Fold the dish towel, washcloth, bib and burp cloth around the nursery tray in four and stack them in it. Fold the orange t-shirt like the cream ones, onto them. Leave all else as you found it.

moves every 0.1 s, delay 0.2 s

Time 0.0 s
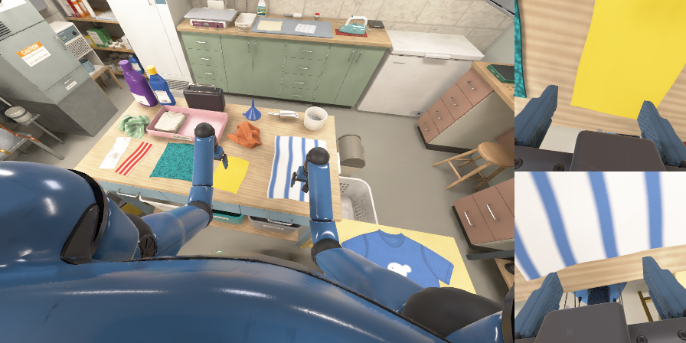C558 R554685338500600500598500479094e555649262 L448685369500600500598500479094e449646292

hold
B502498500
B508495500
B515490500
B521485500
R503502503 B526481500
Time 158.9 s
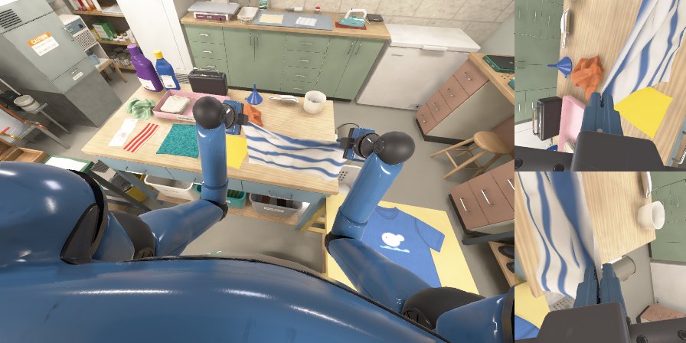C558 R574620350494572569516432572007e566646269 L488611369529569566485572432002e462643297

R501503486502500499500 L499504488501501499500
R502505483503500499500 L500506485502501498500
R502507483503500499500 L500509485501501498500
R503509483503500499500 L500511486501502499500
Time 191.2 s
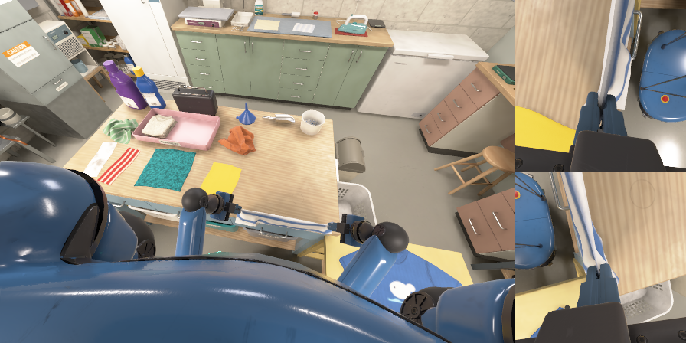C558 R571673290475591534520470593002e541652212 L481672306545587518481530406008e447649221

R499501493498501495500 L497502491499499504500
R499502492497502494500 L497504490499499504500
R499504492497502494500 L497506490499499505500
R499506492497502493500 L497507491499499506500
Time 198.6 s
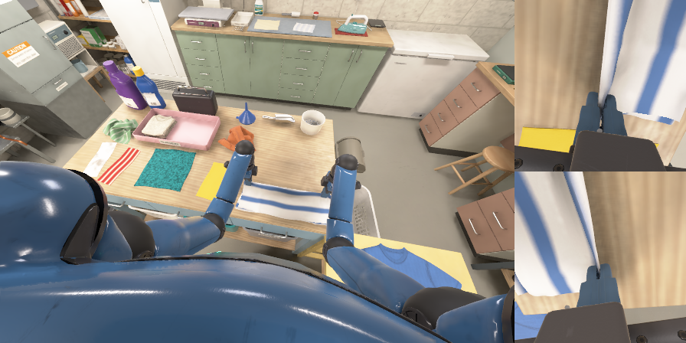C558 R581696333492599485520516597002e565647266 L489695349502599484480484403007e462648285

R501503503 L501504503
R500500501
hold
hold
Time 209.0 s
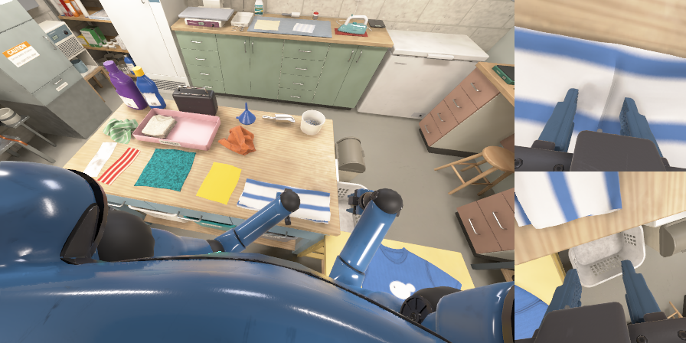C558 R600677315507594533519466592048e557655233 L534700331509590543598500480050e463654261

hold
hold
hold
hold
hold
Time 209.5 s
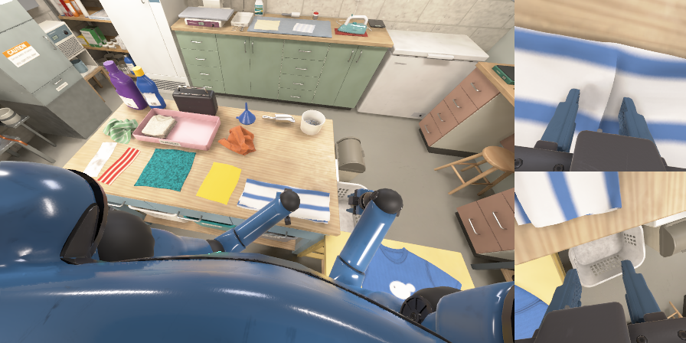C558 R600677315507594533519466592048e557655233 L534700331509590543598500480042e463654261

L499502500500500500492
hold
hold
hold
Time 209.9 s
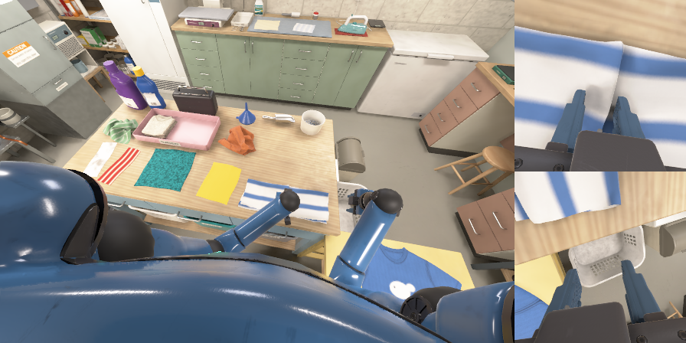C558 R600677315507594533519466592048e557655233 L534700331509590543598500480035e462654261

L500502500500500501492
hold
hold
hold
L499502500500500500492
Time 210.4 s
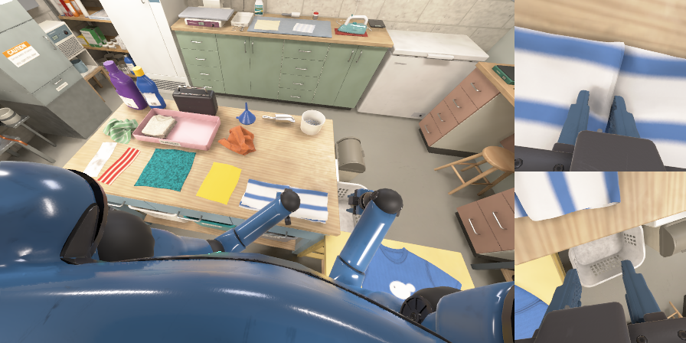C558 R600677315507594533519466592048e557655233 L534700331508590543598500480027e463654261

hold
hold
hold
L499502500499500500492
hold
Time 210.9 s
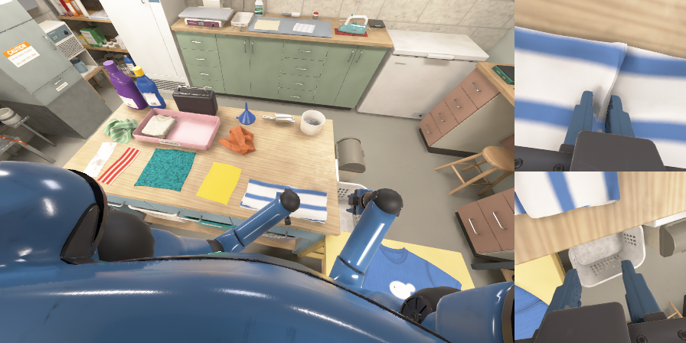C558 R599677315507594533519466592048e557655233 L534700331509590543598500480019e463654261

hold
L500502500500500501494
L500502500500500501494
hold
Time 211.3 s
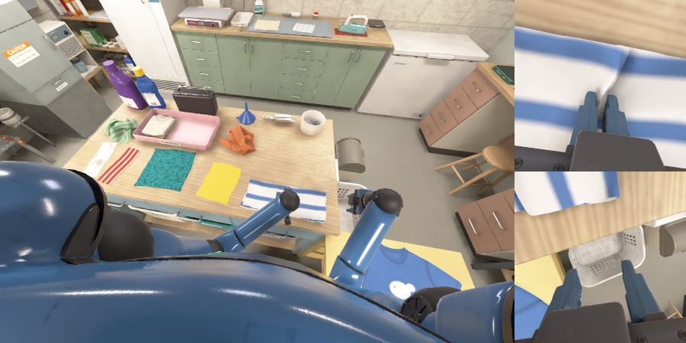C558 R600677315507594533519466592048e557655233 L534700331508590543598500480006e463654261

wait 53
L499495500
L499486500
L500480501500500500490
L501477501
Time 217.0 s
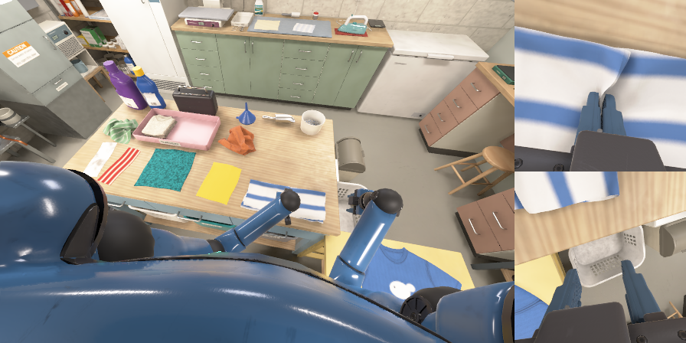C558 R599677314507594533519466592048e557655233 L534698331508590543598501480006e463654261

L501474502
L501472503
L501471504
L500470505
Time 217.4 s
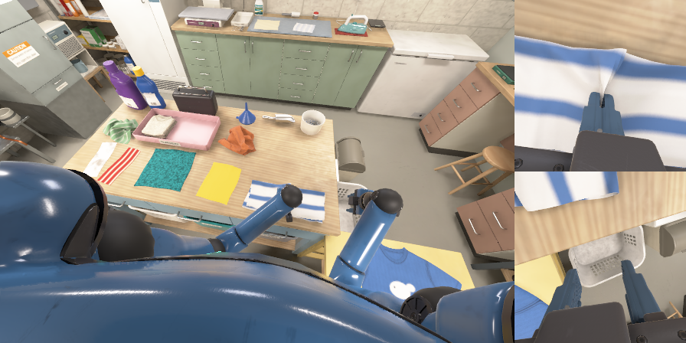C558 R600677314507594533519466592048e557655233 L534687331508590543598500480003e465653263

L500469506
L501469506
L501469507501500500500
L500468509502500500500
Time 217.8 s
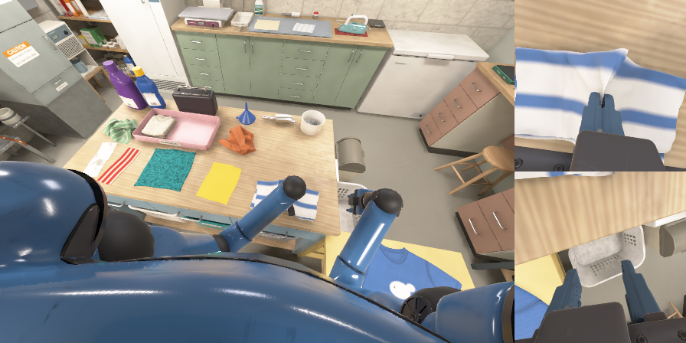C558 R600677314507594533519466592048e557655233 L534674333508590543598500480003e470652267

L499468511502500499500
L498469513502500500500
L497471515502500500500
L496471517502500500500
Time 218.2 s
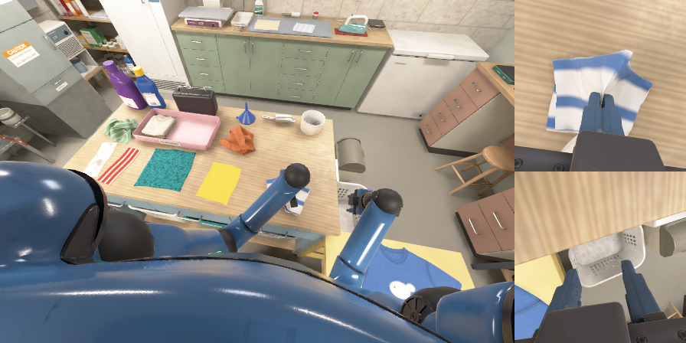C558 R599677314507594533519466592048e557655233 L534660338509589545598500480003e475649272

L495472518503500500500
L496473518
L496475518502500499500
L495477518502500499500
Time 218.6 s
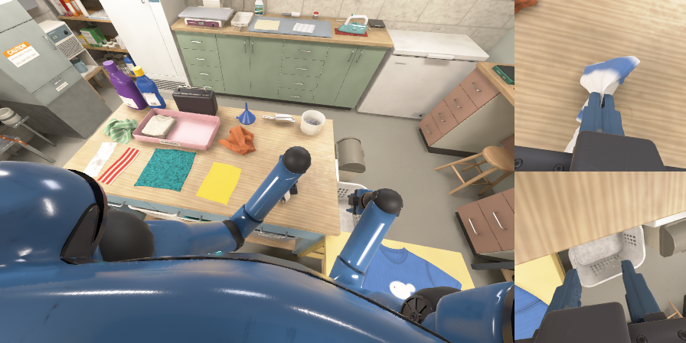C558 R599677314507594533519466592048e557655233 L532647345509587548598501480003e480646278

L495479518502499500500
L496481517502499500500
L496484515
L497487512501500500500
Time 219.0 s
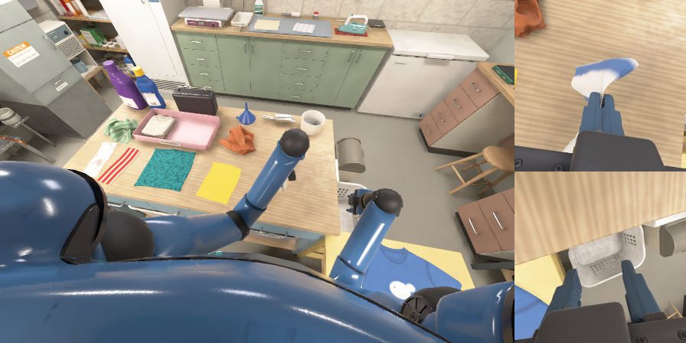C558 R600677314507594533519466592048e557655233 L530637353510586550598500480003e484642285

L498492507
hold
hold
hold
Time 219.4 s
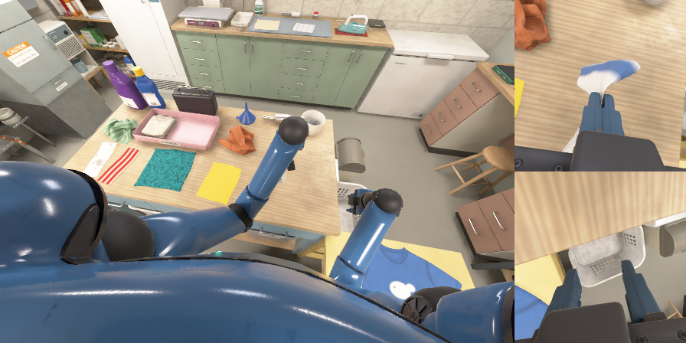C558 R599677314507594533519466592048e557655233 L529632358510585551598501481003e485640288

hold
hold
hold
hold
